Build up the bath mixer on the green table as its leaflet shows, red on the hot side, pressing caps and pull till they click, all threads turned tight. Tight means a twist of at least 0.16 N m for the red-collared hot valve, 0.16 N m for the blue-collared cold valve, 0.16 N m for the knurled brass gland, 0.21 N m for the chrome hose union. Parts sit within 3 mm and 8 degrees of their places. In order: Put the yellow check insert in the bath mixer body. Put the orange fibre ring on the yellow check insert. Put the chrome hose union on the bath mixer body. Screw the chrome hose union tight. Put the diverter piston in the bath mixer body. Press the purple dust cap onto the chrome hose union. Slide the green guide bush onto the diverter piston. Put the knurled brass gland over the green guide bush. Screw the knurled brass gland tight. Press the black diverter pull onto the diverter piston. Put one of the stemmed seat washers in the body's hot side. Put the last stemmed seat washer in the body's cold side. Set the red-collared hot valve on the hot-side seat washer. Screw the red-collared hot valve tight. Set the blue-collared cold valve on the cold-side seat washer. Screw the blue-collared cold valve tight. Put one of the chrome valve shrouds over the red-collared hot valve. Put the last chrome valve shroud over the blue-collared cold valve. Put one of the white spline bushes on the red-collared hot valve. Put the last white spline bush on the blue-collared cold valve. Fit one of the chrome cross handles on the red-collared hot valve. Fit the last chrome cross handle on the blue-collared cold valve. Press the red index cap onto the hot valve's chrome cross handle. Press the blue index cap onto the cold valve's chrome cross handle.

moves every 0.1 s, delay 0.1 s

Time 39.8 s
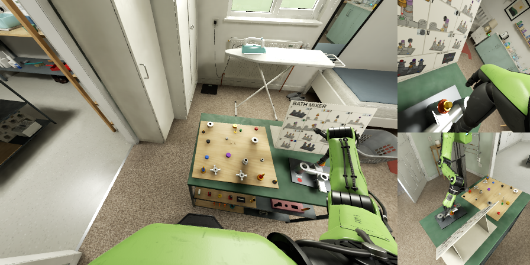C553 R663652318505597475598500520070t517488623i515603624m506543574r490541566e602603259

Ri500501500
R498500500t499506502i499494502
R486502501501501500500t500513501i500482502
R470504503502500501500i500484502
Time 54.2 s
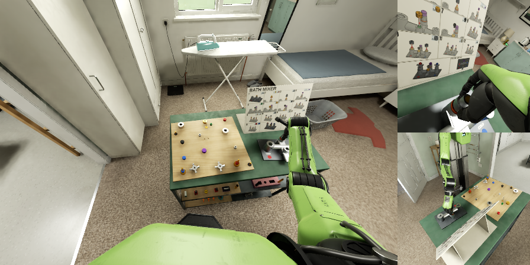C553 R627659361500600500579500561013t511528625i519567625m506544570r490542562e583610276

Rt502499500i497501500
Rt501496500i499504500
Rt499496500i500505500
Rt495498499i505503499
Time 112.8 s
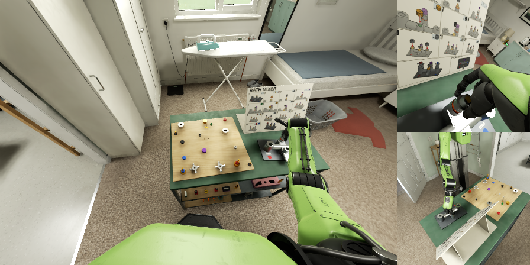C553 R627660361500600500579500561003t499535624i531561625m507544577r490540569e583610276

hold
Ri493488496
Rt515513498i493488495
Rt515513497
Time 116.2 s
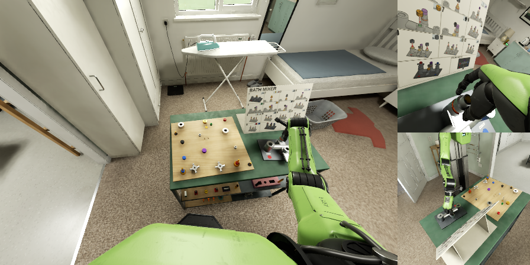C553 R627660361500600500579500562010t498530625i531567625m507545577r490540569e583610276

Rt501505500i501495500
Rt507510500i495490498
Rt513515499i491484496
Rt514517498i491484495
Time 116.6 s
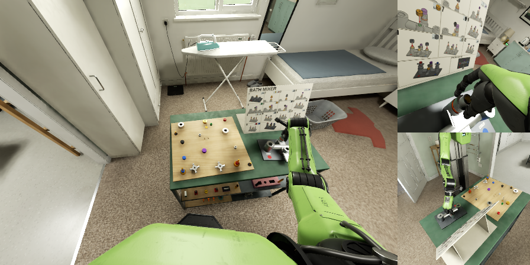C553 R627660361500600500579500561003t498535625i531561625m507545577r490540569e583610276

Rt516511499i493488496
hold
hold
hold
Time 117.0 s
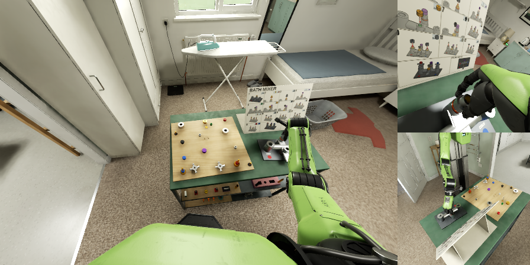C553 R627660362500600500579500562004t500534625i529561626m507545577r490540569e583610276

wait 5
Rt507513498i496489496
Rt500504500i501498499
Rt496499500i504503500
Rt499497500i502506500
Rt505494500i496508500
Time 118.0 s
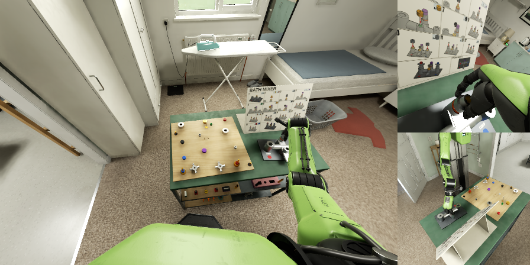C553 R627660362500600500579500562005t498534625i531562625m507545577r490540569e583610276

Rt512492500i489509500
Rt515492500i485507500
Rt499501500i501499500
Rt502498500i498499500m500499498r500500499
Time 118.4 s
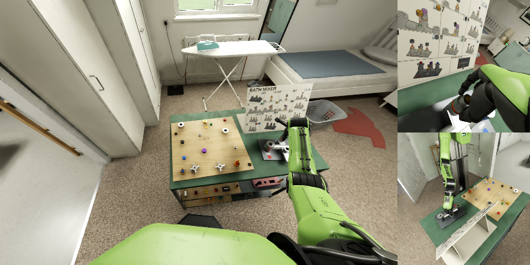C553 R627660361500600500579500561018t510525625i520573626m507545577r490540569e583610276

Rt505497500i495499500m499499497r500500497
Rt509495499
Rt505494499i496504500
Ri499503500
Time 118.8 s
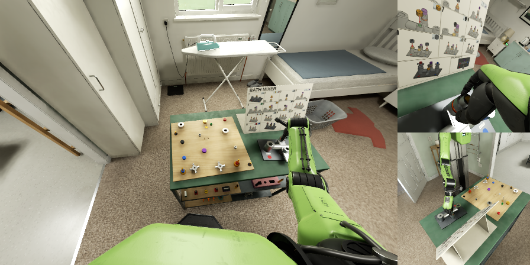C553 R627660361500600500579500561019t513523625i517571626m506544575r490540566e583610276

Ri499503500
hold
R500495500
R500482500500502500500
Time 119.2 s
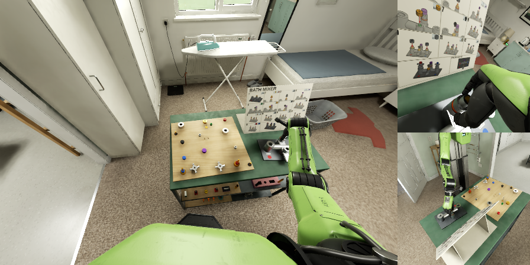C553 R627660361500600500579500561025t514520624i515575626m506544574r490540566e583610276

R500468500500503500500
R500457500500504500500
R499455500499504500500
R499460500499504500500
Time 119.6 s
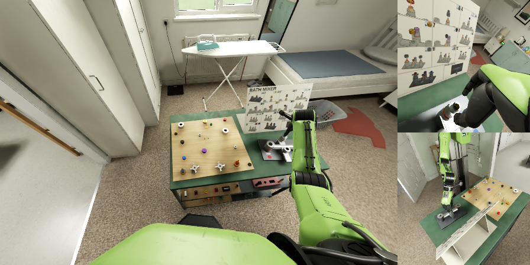C553 R627646361500600500582500558025t514519624i515575626m506544574r490540566e585609276

R500470500
R500484500500501500500
hold
hold
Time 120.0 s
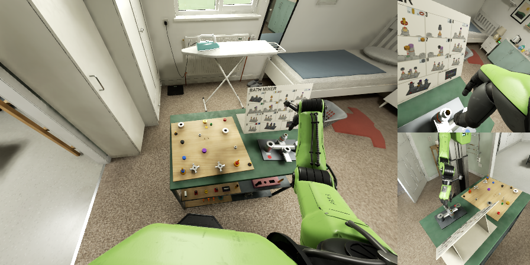C553 R627636361500600500583500555025t514519624i515575626m506544574r490540566e586606278

hold
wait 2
B500500507
B500500521
R499500501 B500500539
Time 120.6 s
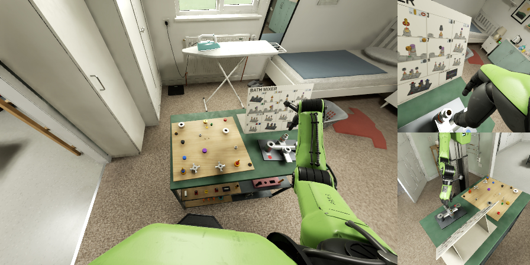C553 R627636361500600500583500555025t514519624i515575626m506544574r490540566e586606278

R498500502 B500500554
B500500565
B500500570
R499499500 B500500570
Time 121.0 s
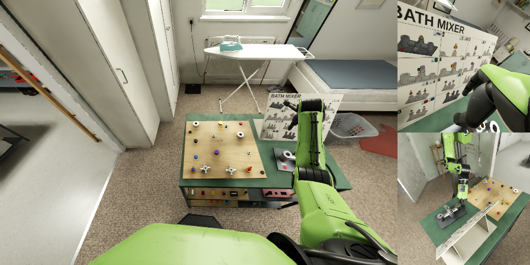C553 R627636362500600500583500556025t514519624i515575626m506544574r490540566e588606276

B500500565
R500500500 B500500554
B500500540
R501500499 B500500522
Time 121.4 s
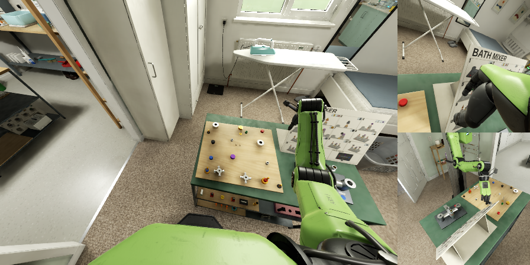C554 R627636362500600500583500556025t514519624i515575626m506544574r490540566e586606278

R501500498
R502500498
hold
hold
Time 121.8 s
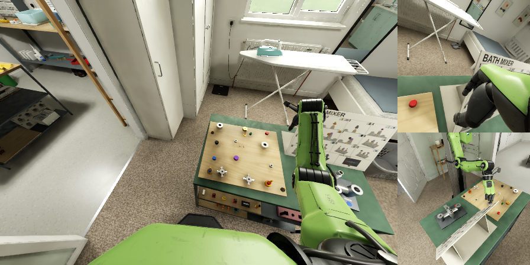C553 R627636361500600500583500555025t514519624i515575626m506544574r490540566e586606278

hold
R486506505500495500500t501504501i500495500
R472513509500490500500t501505501i500494500
R460518513500486500500t501505500i500494500
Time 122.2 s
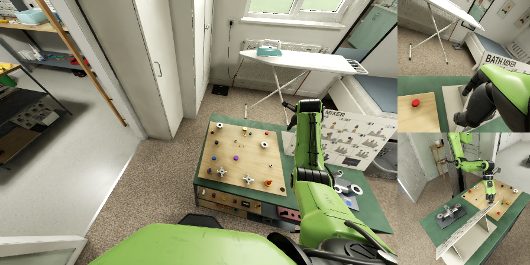C553 R624638363500600500581500559022t515521625i515573626m506543574r490540566e585606278

R456519515500484500500t500506500i500494500
R454521516500483500500t500504499i500496499
R454521516500483500500t501514496i502486496m500500498r500501498
R454521516500483500500t500503499i500496499m501500500r500501500
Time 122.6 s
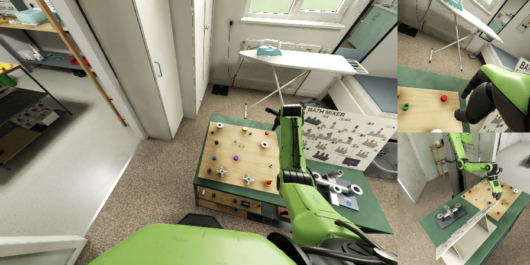C553 R607646369500600500565500576012t515528624i516566625m506543574r490540566e577612279

R454521516500484500500t501510497i501489497m500500498r500500499
R454520516500484500500t499495502i498505502m500500501r500500501
R454520516500485500500t500502500i500498500
R460517514501487500500t499494502i499506502r500500501
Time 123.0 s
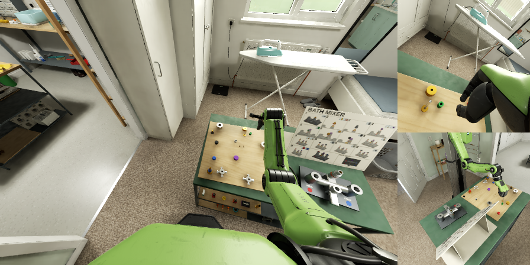C553 R588655375500600499546500589003t516534623i516560624m506543573r490540565e567615281

R468514511501490500500
R482508506500494500500i499504501
hold
hold
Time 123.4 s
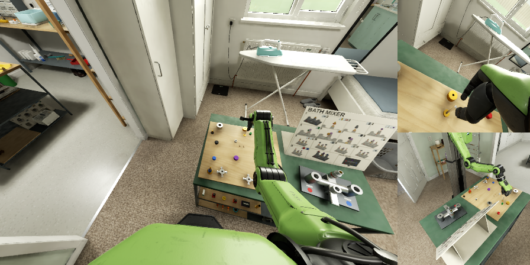C553 R578659379501600500534500594009t515530624i515563625m506543574r490540566e560616283

hold
hold
R499500500
R498500501
hold
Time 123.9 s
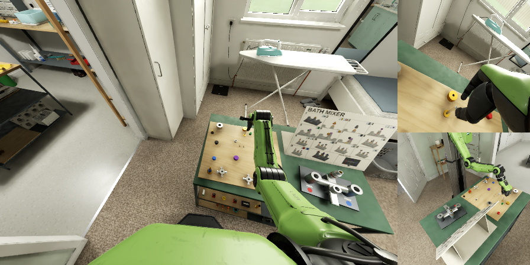C553 R578659379500600500534500594009t515529624i515564625m506543574r490540566e559616283

hold
hold
R501508499
R502516498
R502520498
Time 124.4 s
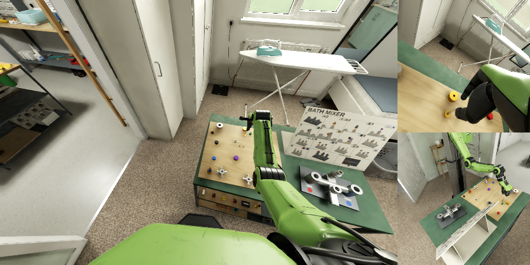C553 R577660380500600500534500594009t515529624i515564625m506543574r490540566e559616284

R501517499
R500511500
hold
hold
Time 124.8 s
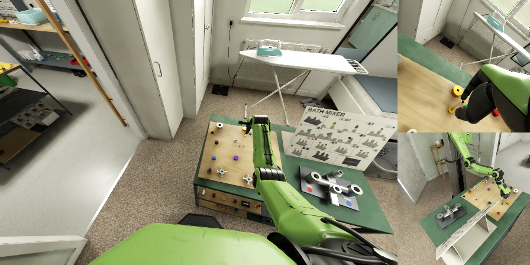C553 R578667379500600500534500594009t515529624i515564625m506543574r490540566e559616283

hold
R500500499500500500500t500505500i500495500
hold
R500500500t500505500i501495500
Rt500504500i501495500
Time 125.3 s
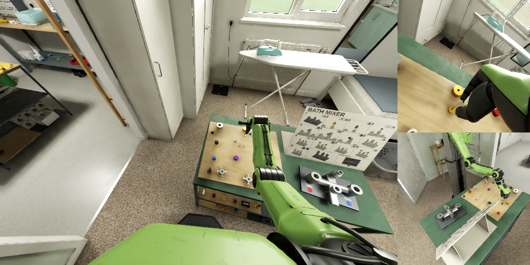C553 R578667379500600500534500594003t515533624i516560626m506543574r490540566e559616283

Rt500504500i501495500
Rt500504500i500495500
Rt500504500i500495500
Rt500502499i500497499
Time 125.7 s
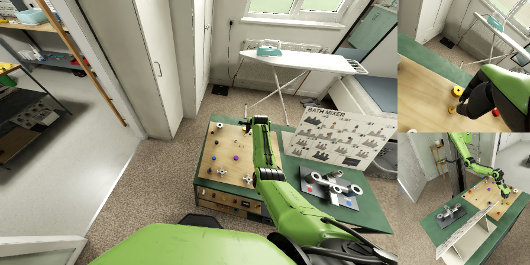C553 R578667379500600500534500594000t515537624i516556626m506543574r490540566e559616283

Rt500506498i501493497m500500498r500500498
Ri501493497m500500497r500500497
Rt501511497i501494498m500500497
Rt501510497m500500497r500500497
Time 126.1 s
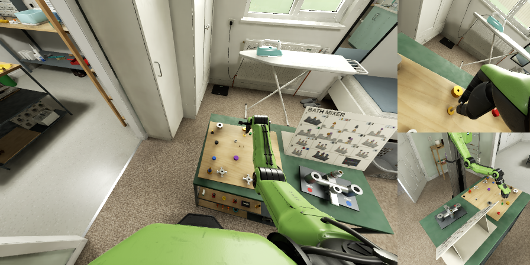C553 R578667379500600500534500594000t515536625i517552626m506543572r490540564e559616283

Rm500500497r500500497
Rt501510497m500500497
Rt501511497m500500497r500500497
R501492499500501500500i501495498m500500497
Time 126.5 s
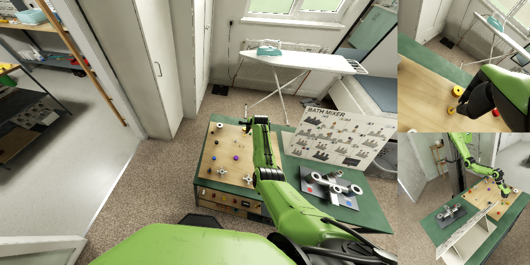C553 R578667379500600500534500594000t515536625i517551625m506544568r490540561e559616283

R502478499500502500500r500501498
R511469494500505500500
R524469485500509500500t502511497m500501499r500501499
R536477477500514500500
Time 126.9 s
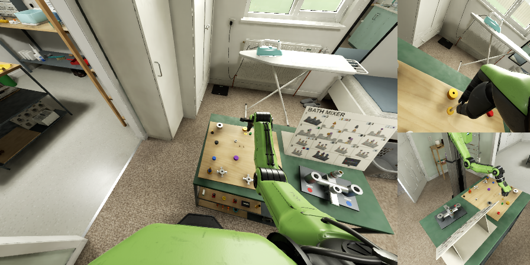C553 R580660378500600500537500593000t515536625i517551625m506544566r490541558e560616282

R542485475500516500500
R544490474500517500500
R544491474500518500500
R540492475499517500500
